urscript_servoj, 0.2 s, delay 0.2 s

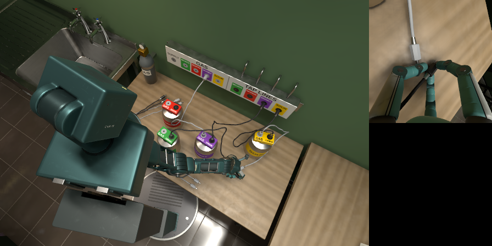R joints 73 16 50 30 -41 79, 197 -440 19, -23 -42 -88, -97 5 23, 21, tips 0 -16 152, 20 11 153, -15 8 152. Torso joints 817. Base. Camera -86 -217 1293, 40 10 -91, 18 -98 -2
servoj([1.2794, 0.2824, 0.8813, 0.5194, -0.7183, 1.3813])
rq_move(219)
set_thumb([0.000, -0.016, 0.152])
set_index([0.020, 0.011, 0.153])
set_middle([-0.015, 0.008, 0.152])
set_torso([0.817])
set_base([0.000, 0.000, 0.0000])

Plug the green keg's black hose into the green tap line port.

servoj([1.1604, 0.2212, 0.8339, 0.2666, -0.3926, 1.5332])
rq_move(254)
set_thumb([0.000, -0.007, 0.148])
set_index([0.004, 0.002, 0.145])
set_middle([-0.002, 0.002, 0.145])
set_base([0.000, 0.000, -0.0005])
